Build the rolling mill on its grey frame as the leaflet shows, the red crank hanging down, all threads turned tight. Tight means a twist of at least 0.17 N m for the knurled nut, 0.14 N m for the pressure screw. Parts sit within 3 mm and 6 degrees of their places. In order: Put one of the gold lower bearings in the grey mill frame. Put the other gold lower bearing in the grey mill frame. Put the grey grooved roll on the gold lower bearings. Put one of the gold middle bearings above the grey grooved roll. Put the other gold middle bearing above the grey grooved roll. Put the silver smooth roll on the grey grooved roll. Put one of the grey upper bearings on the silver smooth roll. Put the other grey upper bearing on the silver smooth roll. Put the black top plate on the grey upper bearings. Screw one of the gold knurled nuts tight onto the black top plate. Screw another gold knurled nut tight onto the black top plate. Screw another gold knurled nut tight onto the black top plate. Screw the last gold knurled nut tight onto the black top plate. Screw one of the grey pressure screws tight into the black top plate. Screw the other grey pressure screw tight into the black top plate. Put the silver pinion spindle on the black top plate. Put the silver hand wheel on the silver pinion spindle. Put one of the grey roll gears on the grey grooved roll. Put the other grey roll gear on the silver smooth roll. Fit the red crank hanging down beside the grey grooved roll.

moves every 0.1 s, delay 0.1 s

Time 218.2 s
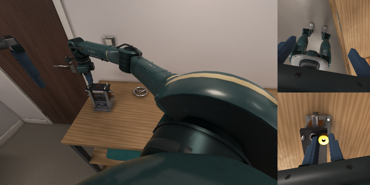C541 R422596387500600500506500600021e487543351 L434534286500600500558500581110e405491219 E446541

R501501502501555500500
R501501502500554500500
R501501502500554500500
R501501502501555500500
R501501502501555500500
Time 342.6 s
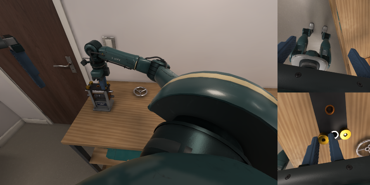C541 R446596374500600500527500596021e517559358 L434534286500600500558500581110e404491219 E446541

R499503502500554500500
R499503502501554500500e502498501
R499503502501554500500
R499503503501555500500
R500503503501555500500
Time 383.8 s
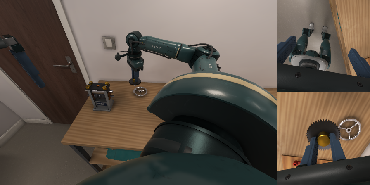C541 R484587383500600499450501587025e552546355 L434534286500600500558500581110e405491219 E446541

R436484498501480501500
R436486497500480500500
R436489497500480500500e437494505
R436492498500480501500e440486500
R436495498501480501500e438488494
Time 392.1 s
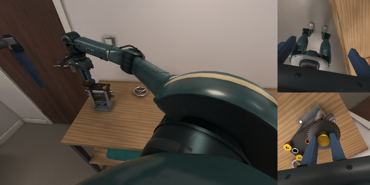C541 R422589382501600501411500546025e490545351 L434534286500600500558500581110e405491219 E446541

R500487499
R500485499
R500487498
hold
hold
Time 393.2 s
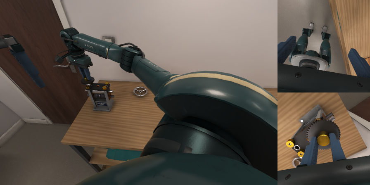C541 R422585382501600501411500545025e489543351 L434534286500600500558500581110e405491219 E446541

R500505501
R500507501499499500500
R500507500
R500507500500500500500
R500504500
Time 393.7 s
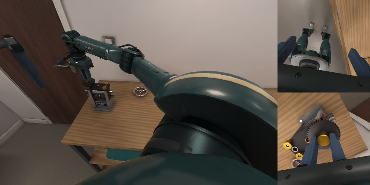C541 R422589382501600500411501545026e489545351 L434534286500600500558500581110e405491219 E446541

R500503501
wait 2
R500502501
R500500500
R500497500
R500494500
R500491499500499500500
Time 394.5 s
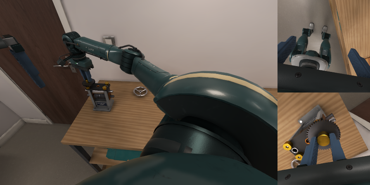C541 R422589382501600501411500545025e489545351 L434534286500600500558500581110e405491219 E446541

R500488499
R500486499
R501488498
hold
hold
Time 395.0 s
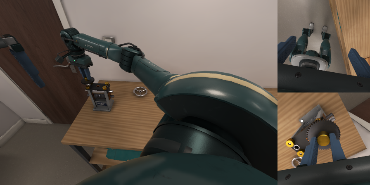C541 R422585382501600501410500544025e489543352 L434534286500600500558500581110e405491219 E446541

R500500500
hold
hold
hold
R500500501501499500500
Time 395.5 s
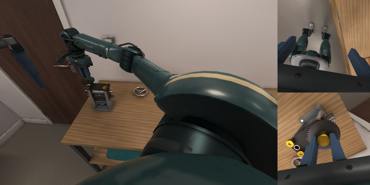C541 R422585382501600501410501544025e489543351 L434534286500600500558500581110e405491219 E446541

R500501502501497500500
R501503502501497500500
R500505501500498500500
R500507501500498499500
R501508501
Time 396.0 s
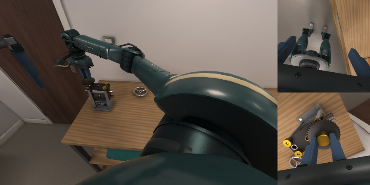C541 R422588382501600501408501540025e489544351 L434534286500600500558500581110e405491219 E446541

R501505501
R501502501
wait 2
R501501501
R500499501
R500496501
R500493500
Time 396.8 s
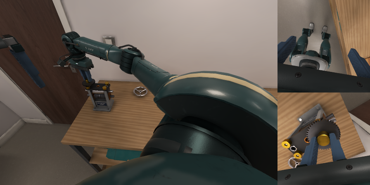C541 R422589382502600502408501540025e489545351 L434534286500600500558500581110e405491219 E446541

R500490500
R500487499500499500500
R500485499
R500492498
hold
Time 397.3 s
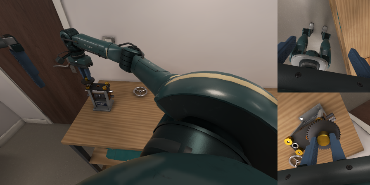C541 R422585382502600502408501539025e489543351 L434534286500600500558500581110e405491219 E446541

hold
R500498500
hold
hold
R500500499500502500500
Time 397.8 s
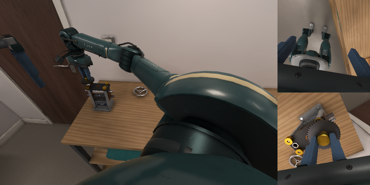C541 R422585382502600502408501539025e489543351 L434534286500600500558500581110e405491219 E446541

R501502499500503501500
R501505500500503501500
R501506501500503501500
R501507500
R501507499500501500500
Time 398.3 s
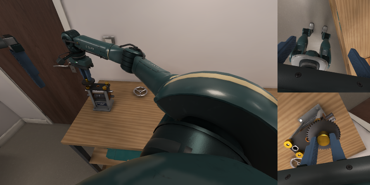C541 R422588382500600502410499543025e490545352 L434534286500600500558500581110e405491219 E446541

R500505499
R501503499
R501504499
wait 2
R501502499
R501501499
R501498499
R501495499
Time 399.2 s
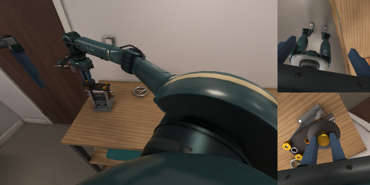C541 R422589382500600502410499544025e490545352 L434534286500600500558500581110e405491219 E446541

R501492499
R500489498500499500500
R500487498
R500486498
hold
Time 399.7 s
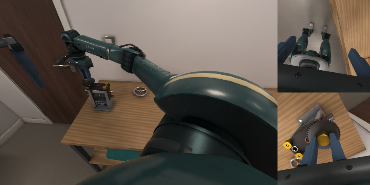C541 R422585382500600502410499543025e490543352 L434534286500600500558500581110e405491219 E446541

hold
hold
hold
hold
hold
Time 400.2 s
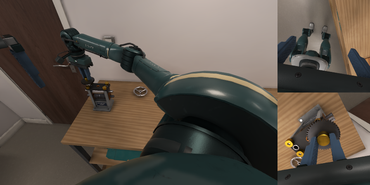C541 R422585382500600502410499543025e490543352 L434534286500600500558500581110e405491219 E446541

R500499501500501500500
R500500501500503500500
R500502501499503500500
R501504501499503499500
R501506501
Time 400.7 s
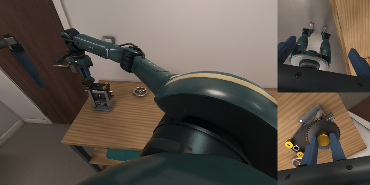C541 R422586382500600501411500546025e489544351 L434534286500600500558500581110e405491219 E446541

R500506500
R500505500
R500503500
hold
hold
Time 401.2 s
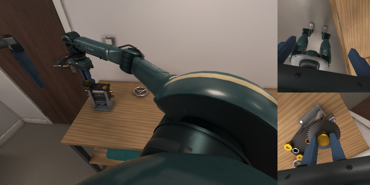C541 R422589382501600501412501547025e489545351 L434534286500600500558500581110e405491219 E446541

R500499500
hold
hold
hold
R500500501500521500500
R500501501500543500500
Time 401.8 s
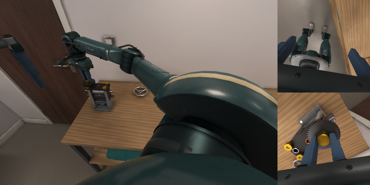C541 R422589382501600501418501557025e489545351 L434534286500600500558500581110e405491219 E446541

R500502501500552500500
R500502501501553500500
R500502501501552500500
R500502502501552500500
R500502502501553500500
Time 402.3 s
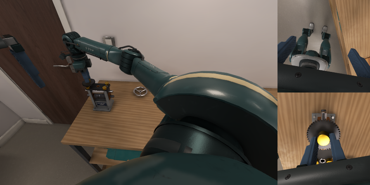C541 R422589382501600500501500600025e489546351 L434534286500600500558500581110e405491219 E446541

R500502502501553500500
R500502503501553500500
R500502503501553500500
R500502503501553500500
R500502503501553500500
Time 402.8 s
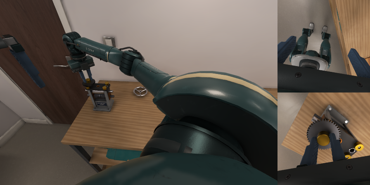C541 R422589382500600500584500555025e489547351 L434534286500600500558500581110e405491219 E446541

R500502504501552500500
R501502504501553499500e499507497
R501502504501553499500
R501502504501553499500
R502502504501553499500
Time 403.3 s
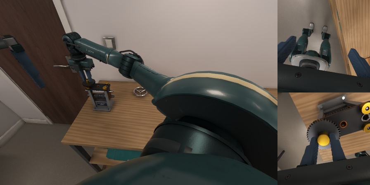C541 R421589382500600500592500462025e488550351 L434534286500600500558500581110e405491219 E446541

R502503504500553499500
R502503504500553499500
R503503503500553499500
R503503503500553499500
R503503503500550499500
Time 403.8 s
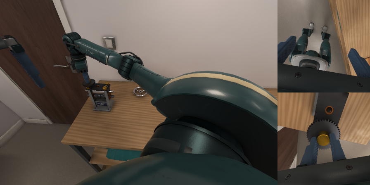C541 R421589382499600501520501402025e488551350 L434534286500600500558500581110e405491219 E446541

R503503503500532499500
hold
hold
hold
R500499501500500500500
hold
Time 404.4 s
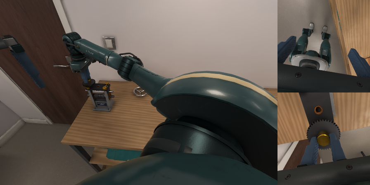C541 R421589382499600501493501400025e487551350 L434534286500600500558500581110e405491219 E446541

hold
hold
R500499500
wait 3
R500500500500500500510
R500500500500500500507
hold
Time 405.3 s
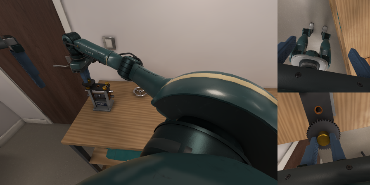C541 R421589382499600501493501400031e487551349 L434534286500600500558500581110e405491219 E446541

hold
R500501500500495499500
R502502501500474499500
R502503501500453500500
R502502501500444500500
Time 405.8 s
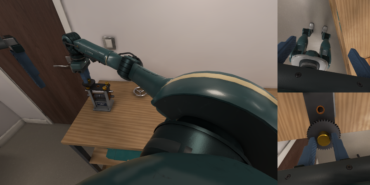C541 R421590382500600501519501402032e488551350 L434534286500600500558500581110e405491219 E446541

R501500500500442500500
R500499500500442500500
R500500500500442500500
R500501500500442500500
R500500500500442500500
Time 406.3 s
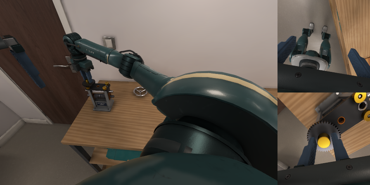C541 R422590382500600500596500471032e489549351 L434534286500600500558500581110e405491219 E446541

R500499500500442500500
R500499500500442500500
R500500499500442500500
R500500500500442500500
R500500500499442500500
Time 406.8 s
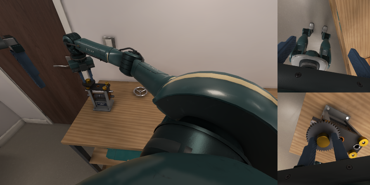C541 R422590382501600500570499572032e489547351 L434534286500600500558500581110e405491219 E446541

R500500500500442500500
R499500499500442500500
R500500500500442500500
R500500500500441500500
R500499500500442500500
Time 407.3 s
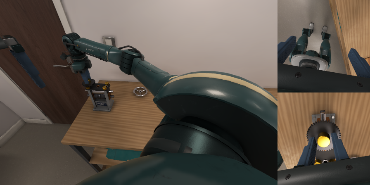C541 R422590382501600501469500595032e489545351 L434534286500600500558500581110e405491219 E446541

R500499500499442500500
R500500500499442500500
R500500500500442500500
R500500500500442500500
R500500500500442500500
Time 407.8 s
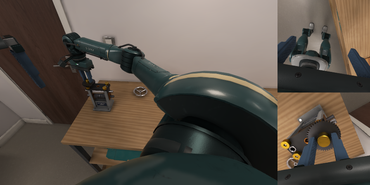C541 R422590382501600501401501516032e490544352 L434534286500600500558500581110e405491219 E446541

R499500499500442500500
R499500500500442500500
R500500500500447500500
R500499500500468500500
hold
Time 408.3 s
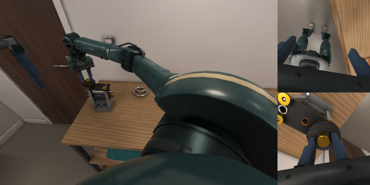C541 R421590382500600501434501425032e490543352 L434534286500600500558500581110e405491219 E446541

R500500500
hold
R500501500500505500481
R500501500500524500500e499505499
R500500500500544500500
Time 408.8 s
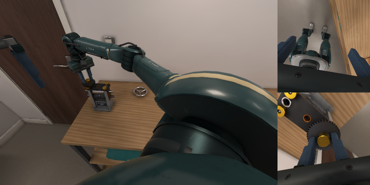C541 R421590382500600501431501428027e490544352 L434534286500600500558500581110e405491219 E446541

R500500499500552500500
R500500499500553500500
R500500499500554500500
R500500499500554500500
R500500499500554500500
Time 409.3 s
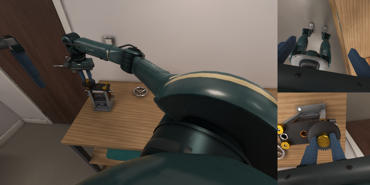C541 R421590382501600501401501517025e489545351 L434534286500600500558500581110e405491219 E446541

R500500499500554500500
R500500499501554500500
R500500499501553500500
R500500499501553501500
R500500499501553501500
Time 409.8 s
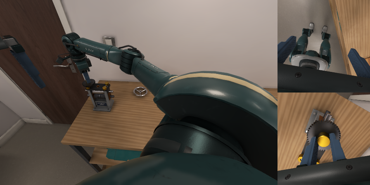C541 R422590382502600501461500592025e489545351 L434534286500600500558500581110e405491219 E446541

R500500499500554501500
R500500500500554500500
R500500500500553500500
R500500500501553500500e498505499
R500500500501554500500
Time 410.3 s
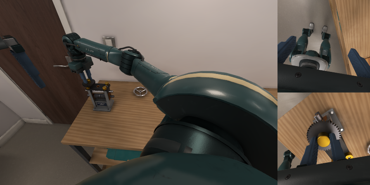C541 R422590382501600500557499582025e489547351 L434534286500600500558500581110e405491219 E446541

R500500500501554500500
R500500500501553500500
R500500500501554500500
R500500500500554500500
R500500500500554500500
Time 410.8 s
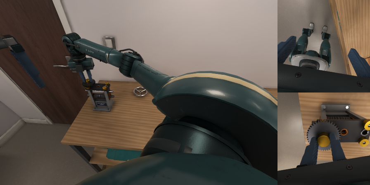C541 R421590382501600501600499494025e488549351 L434534286500600500558500581110e405491219 E446541

R500500500500553500500
R500500500501554500500
R500500500501554500500
R500500500500554500500e498507497
R500500500500553501500
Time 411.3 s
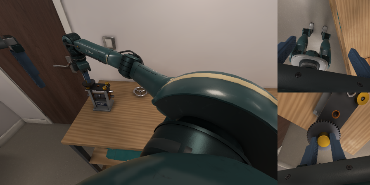C541 R421590382501600501549500413025e487550350 L434534286500600500558500581110e405491219 E446541

R500500500501548501500
R500500500501529500500
R501500500500510500500
hold
hold
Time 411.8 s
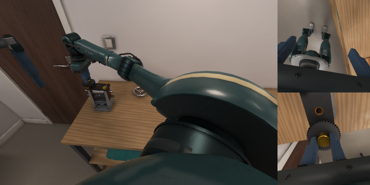C541 R421590382500600501495501400025e487552349 L434534286500600500558500581110e405491219 E446541

R500500499500500500510
R500500499500500500507
hold
hold
R500501501500494500500
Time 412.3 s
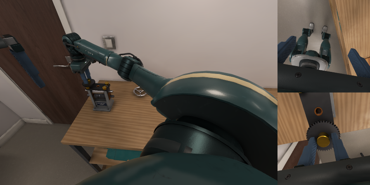C541 R421590381500600501494501400032e487552349 L434534286500600500558500581110e405491219 E446541

R500500501500473500500
R500499500500453500500
R500500500500444500500
R500500500500442500500
R500499500500442500500
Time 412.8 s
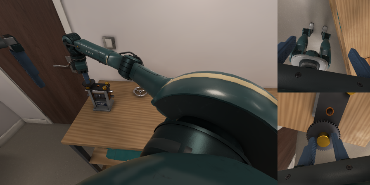C541 R421590382501600501560500420032e488550350 L434534286500600500558500581110e405491219 E446541

R500500500500442500500
R500500500500442500500
R500500500500442500500
R500500500499442500500
R500500500500442500500
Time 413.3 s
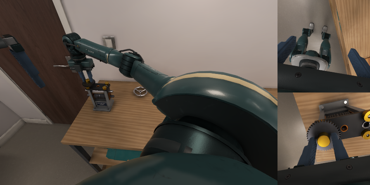C541 R421590382501600500599499517032e488548351 L434534286500600500558500581110e405491219 E446541

R500500500500442500500
R500500500500443499500
R500499500500443499500
R500499500500442500500
R501500500499442500500
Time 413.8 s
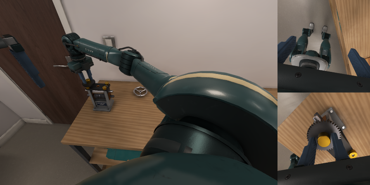C541 R421590382502600501531498595032e489546351 L434534286500600500558500581110e405491219 E446541

R500500500499442500500
R500500501500442500500
R500500500500442500500
R500500500500442500500
R500500500500442500500
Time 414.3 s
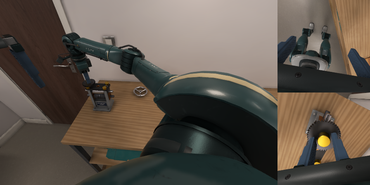C541 R422590382501600501430500572032e490544352 L434534286500600500558500581110e405491219 E446541

R500500500500442499500
R500500500500442499500
R499500500499442500500
R499500500499442500500
R500500500500443500500
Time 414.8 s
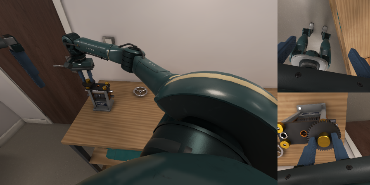C541 R421590382501600501404501471032e490543352 L434534286500600500558500581110e405491219 E446541

R500500500500448500500
R500500500500468500500
R500500500
hold
hold
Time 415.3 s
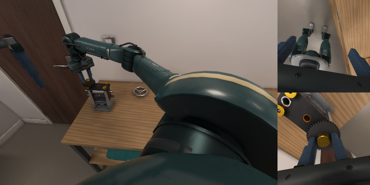C541 R421590382500600501438501422032e490543352 L434534286500600500558500581110e405491219 E446541

R500500500500523500481
R500500500500545500500
R500500500500553500500e497504499
R500500500500553500500
R500500500500554500500
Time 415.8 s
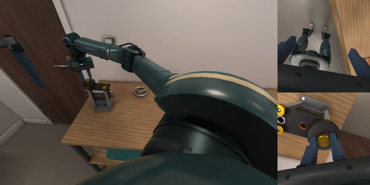C541 R421590382501600502404501474026e490544352 L434534286500600500558500581110e405491219 E446541

R500500500500554500500
R500500500500554501500
R500500500500554501500
R500500500500553501500
R500500500501553501500
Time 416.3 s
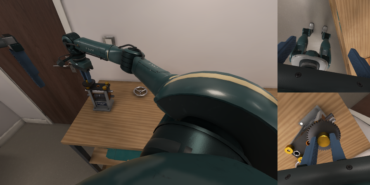C541 R422590382501600501427500568025e489545351 L434533286500600500558500581110e405491219 E446541

R500500500501554501500
R500500500501554501500
R500500500501553501500
R500500500501554500500e499506498
R500500500500554500500
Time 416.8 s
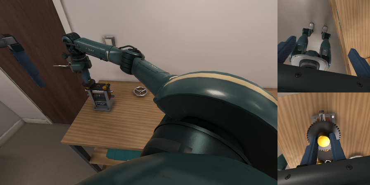C541 R422590382501600501518499598025e489546351 L434534286500600500558500581110e405491219 E446541

R500500500501554500500
R500501500501554500500
R500501500501553501500
R500501500501553501500
R500501500500554500500
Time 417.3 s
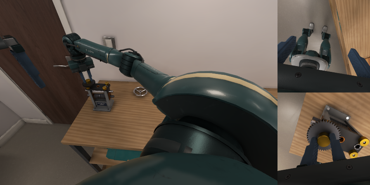C541 R421590382500600501593499537025e489548351 L434534286500600500558500581110e405491219 E446541

R500501500500554500500
R500501500500554501500
R500501500500554501500
R500501500500554501500
R500501500500553501500
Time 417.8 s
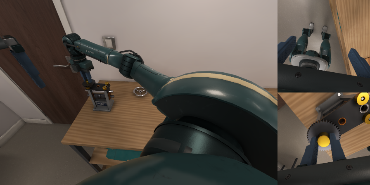C541 R421590382501600501580500440025e488550350 L434534286500600500558500581110e405491219 E446541

R500501500500553501500
R500501500500554501500
R500501500500550501500e498508498
R500501500500531500500
R500501500500511500500
